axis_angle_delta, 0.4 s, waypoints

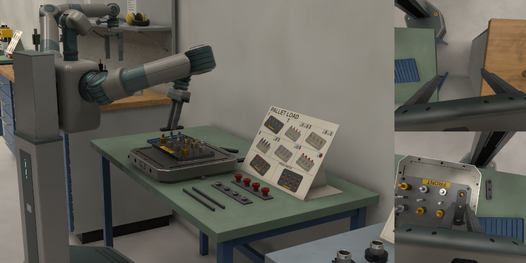R 382 -278 162, -25 5 -97, 18 98 0, 30. L 540 468 394, 0 0 -100, 0 100 0, 128. Base. Camera -980 -2135 703, 61 75 -24, 78 -63 0

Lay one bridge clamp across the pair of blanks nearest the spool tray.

right position: -0.2 0.2 -0.5; rotation: -0.03 0.11 -0.99 0.5; gripper: 0.0
left position: 0.0 0.0 0.0; rotation: 0.11 -0.99 0.02 0.1
base: 0.0 0.0 0.0
